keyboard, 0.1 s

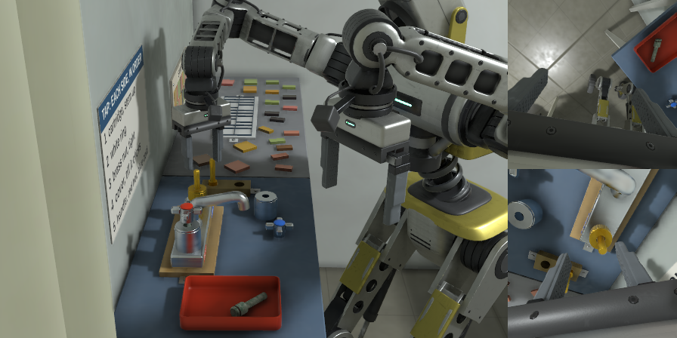R -104 582 1255, 0 100 0, -82 0 -58, 58. L 139 411 773, 0 100 0, -56 0 83, 110. Base. Camera 728, 0 43 90, 100 0 0

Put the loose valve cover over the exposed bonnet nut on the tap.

R> d8 w1 q11 z13
